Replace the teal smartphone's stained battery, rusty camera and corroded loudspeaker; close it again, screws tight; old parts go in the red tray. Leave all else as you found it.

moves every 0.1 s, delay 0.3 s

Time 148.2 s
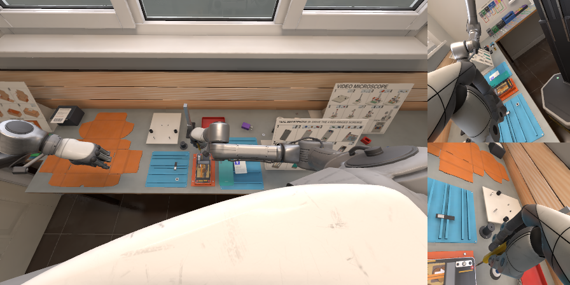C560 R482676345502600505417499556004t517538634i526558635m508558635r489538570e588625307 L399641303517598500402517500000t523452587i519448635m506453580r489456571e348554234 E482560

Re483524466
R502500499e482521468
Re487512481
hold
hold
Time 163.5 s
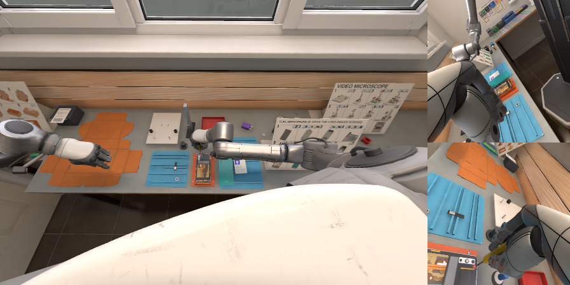C560 R482680344497600507408495539004t517538634i526558635m508558635r489538570e591624306 L399640303517598500402517500000t523452587i519448635m506453580r489456571e348554234 E482560

hold
R501501499
R500502499
R501503499
R501503499
hold
R502502499500496500500
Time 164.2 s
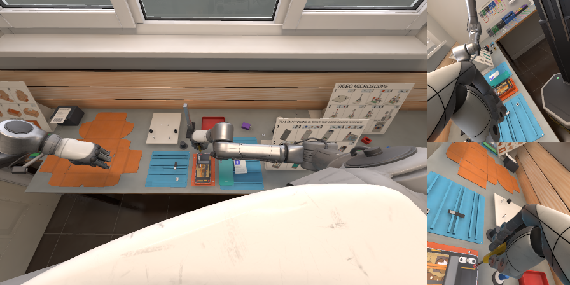C560 R482680344497600507408495539004t517538634i526558635m508558635r489538570e591624306 L399640303517598500402517500000t523452587i519448635m506453580r489456571e347554234 E482560

R502501500500486500500
R502501500499474500500
R502502500499463500500
R502502500499458500500
R504501502499460500500
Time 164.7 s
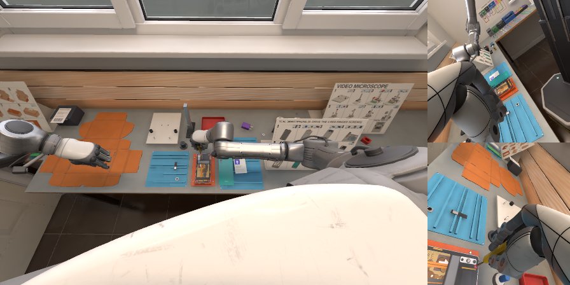C560 R482680345496600507404495526004t517538634i526558635m508558635r489538570e592617315 L399640303517598500402517500000t523452587i519448635m506453580r489456571e347554235 E482560

R504501502499465500500
R504501502499469500500
R503500500499469499500
R502500499498465498500
R501500499498460498500
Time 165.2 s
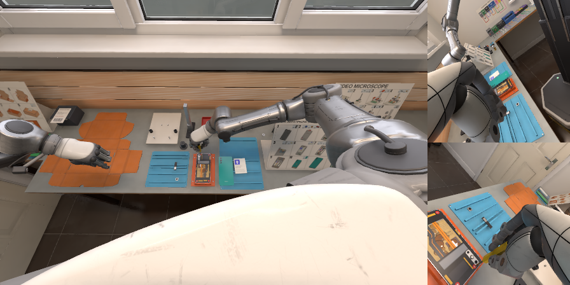C560 R482680344493600504406495465004t517538633i526558635m508558635r489538570e584591339 L399641303517598500402517500000t523452587i519448635m506453580r489456571e347554234 E482560

R500500499499453499500
R500501499500449499500
R500501499500447498500
R500500499501446498500
R500501499501446498500
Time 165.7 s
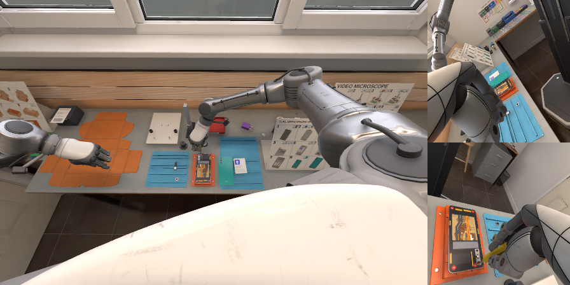C560 R482680344493600499457496410004t517538633i526558635m508558635r489538570e562586346 L399640303517598500402517500000t523452587i519448635m506453580r489456571e347554234 E482560

R501501499501446498500
R501500499502446498500
R501501499502450499500
R501501499502460499500
R501501499501473499500
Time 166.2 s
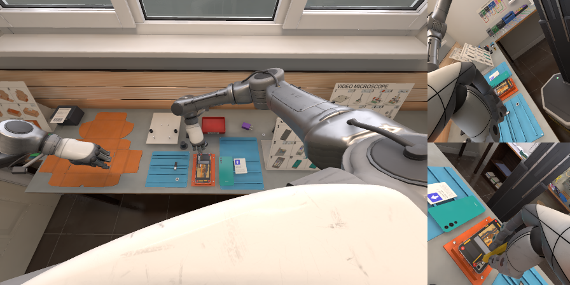C560 R483680344497600495549497413004t517538633i526558635m508558635r489538570e537586345 L399640303517598500402517500000t523452587i519448635m506453580r489456571e348554234 E482560

R501501500501487499500
hold
hold
R502497499500500500500
R502494499
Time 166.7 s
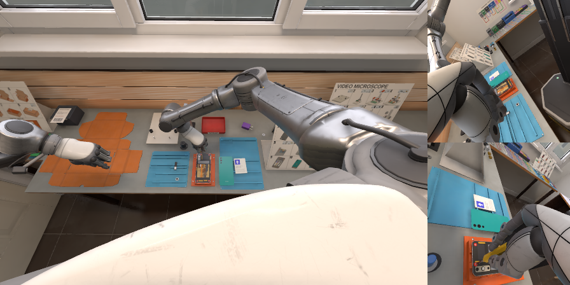C560 R482680344500600496586498448004t517538634i526558635m508558635r489538570e531586344 L399640303517598500402517500000t523452587i519448635m506453580r489456571e348554234 E482560

R502492500
R501492499
R501494499
hold
hold
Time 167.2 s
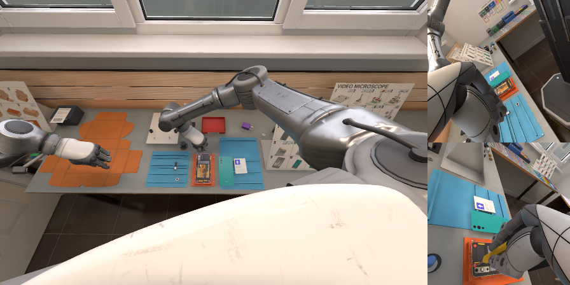C560 R483678344501600496586498448004t517538634i526558635m508558635r489538570e532584344 L399640302517598500402517500000t523452587i519448635m506453580r489456571e348554234 E482560

hold
hold
R501499499500507500500
R502499499500517500500
R502500500501531501500
R503500500501543501500e524506503
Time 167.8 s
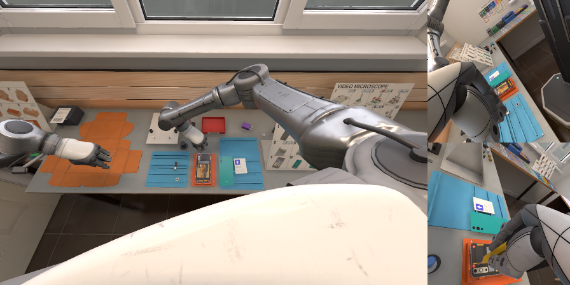C560 R482677344501600496585497448004t517538634i526558635m508558635r489538570e532584345 L399640302517598500402517500000t523452587i519448635m506453580r489456571e348554234 E482560

R502499500500551501500
R502499499500554501500
R502499499500556502500e549505501
R502499499500556502500
R502499499501556502500
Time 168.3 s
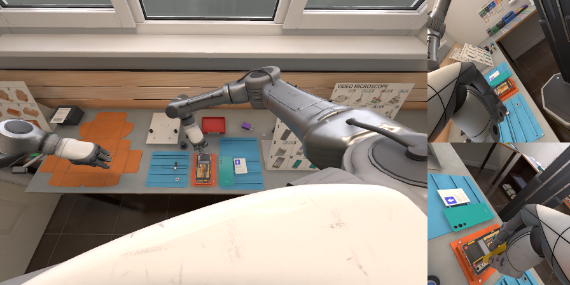C560 R482677344498600498532499405004t517538634i526558635m508558635r489538570e547587346 L399640302517598500402517500000t523452587i519448635m506453580r489456571e348554234 E482560

R502499499501555501500
R502499500500554501500e549501490
R501500499500554502500e547510483
R501499498501552502500e546530470
R500499496501551502500
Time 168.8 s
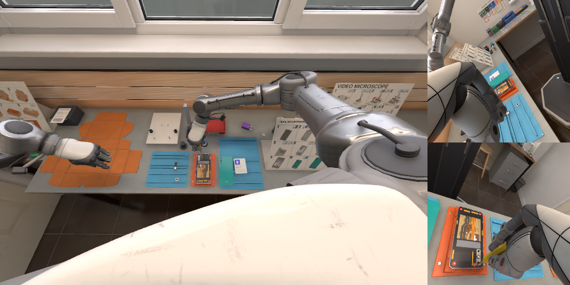C560 R482677345499600503438501422004t517538634i526558635m508558635r489538570e574588343 L399640302517598500402517500000t523452587i519448635m506453580r489456571e347554234 E482560

R500499497501550502500e528561444
R500499498502550502500
R501499500502542501500
R501499500502529501500
R500500500502516501500
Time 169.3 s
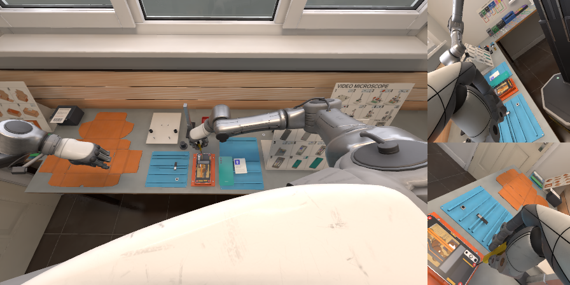C560 R482677345501600502400501503004t517538634i526559635m508558635r489538570e590612321 L399640302517598500402517499000t523452587i519448635m506453580r489456571e347554234 E482560

hold
hold
hold
R502499497503500502500
R502499496504500503500
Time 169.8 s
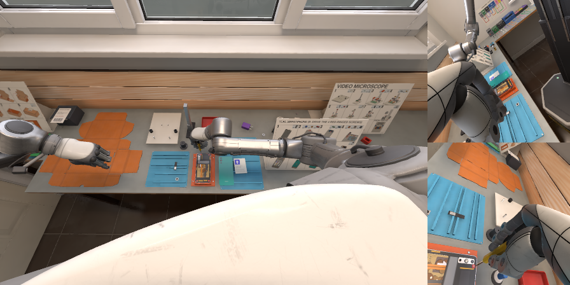C560 R482677345501600503408500539004t517538634i526559635m508558635r489538570e590622310 L399641303517598500402517500000t523452587i519448635m506453580r489456571e348554235 E482560

R502501496
R502503498
R501504500
R501504500
hold
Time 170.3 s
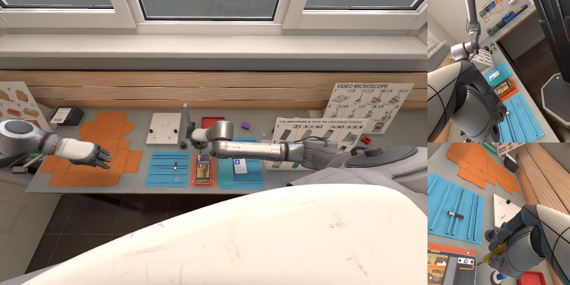C560 R482678344498600507408496539004t517538634i526559635m508558635r489538570e591624307 L399640303517598500402517500000t523452587i519448635m506453580r489456571e347554235 E482560

hold
hold
hold
R500499499
hold
hold
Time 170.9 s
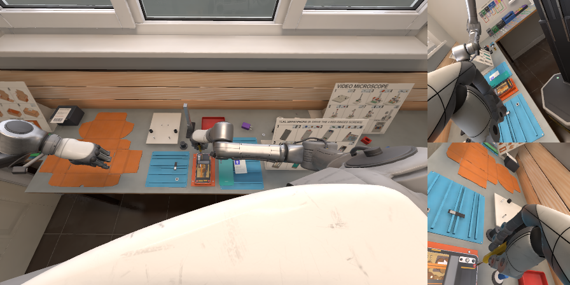C560 R482679344498600507408496539004t517538634i526559635m508558635r489538570e591624306 L399640303517598500402517500000t523452587i519448635m506453580r489456571e347554234 E482560

R501500500
hold
hold
hold
hold
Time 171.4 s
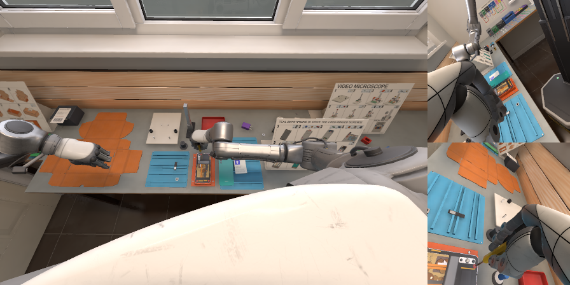C560 R482679344498600507408496539004t517538634i526559635m508558635r489538570e590624306 L399640303517598500402517500000t523452587i519448635m506453580r489456571e347554234 E482560

R501500499
R501502498
R501504499
R501504499
hold
R502503499499494500500
R502502499499485500500
R502502500500473500500
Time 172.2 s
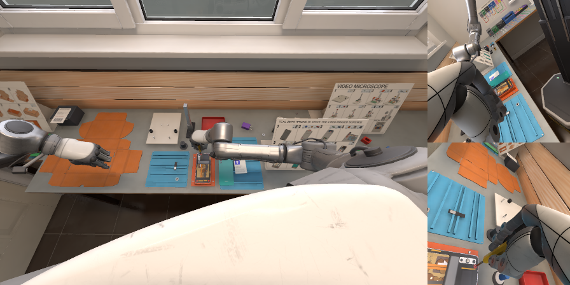C560 R482680344498600507408495539004t517538634i526558635m508558635r489538570e590624306 L399640303517598500402517500000t523452587i519448635m506453580r489456571e347554235 E482560

R503502500500462500500
R504501501499459500500
R504501502498462500500
R504501501498466500500
R503500501499470500500
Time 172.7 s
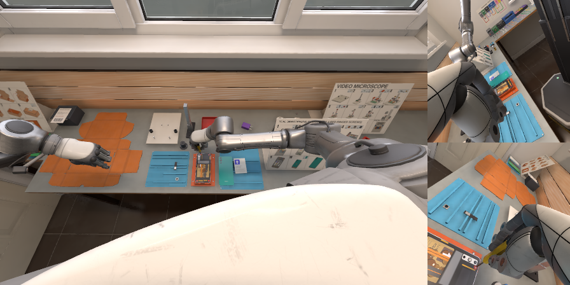C560 R481680344496600507400496496004t517538633i526558635m508558635r489538570e590604329 L399640303517598500402517500000t523452587i519448635m506453580r489456571e347554235 E482560

R503500500499470499500
R502501499499468499500
R501500499499463498500
R501500499499456498500
R500501499499451498500
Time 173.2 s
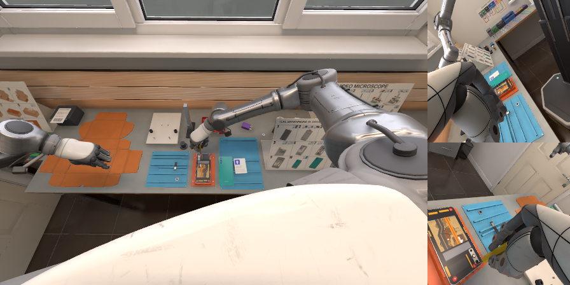C560 R482680344493600503419496441004t517538633i526558635m508558635r489538570e576584345 L399641303517598500402517500000t523452587i519448635m506453580r489456571e348554234 E482560

R500501499499450498500
R500500499500450498500
R501501499501450498500
R501500500501455499500
R501500499501464499500
